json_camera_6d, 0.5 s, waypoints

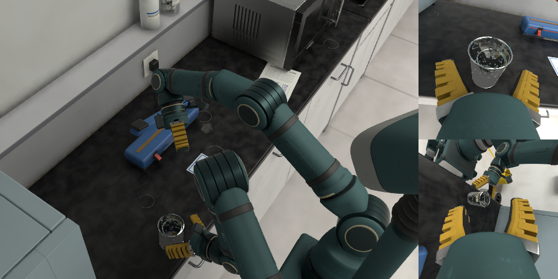R -74 26 1241, 23 97 -6, 7 -8 -99, 66. L -84 266 1257, -79 -17 58, 55 -60 57, 83. Camera 1197, 5 -66 -75
{"right": {"position": [-0.074, 0.026, 1.241], "rotation": [0.970, -0.229, 0.087, 0.072, -0.077, -0.994], "gripper": 0.066}, "left": {"position": [-0.084, 0.266, 1.257], "rotation": [-0.255, -0.778, -0.575, 0.552, -0.605, 0.574], "gripper": 0.083}}

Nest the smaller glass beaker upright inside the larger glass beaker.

{"right": {"position": [-0.074, 0.026, 1.240], "rotation": [0.969, -0.228, 0.091, 0.075, -0.076, -0.994], "gripper": 0.065}, "left": {"position": [-0.035, 0.255, 1.196], "rotation": [-0.253, -0.779, -0.574, 0.552, -0.603, 0.575], "gripper": 0.083}}
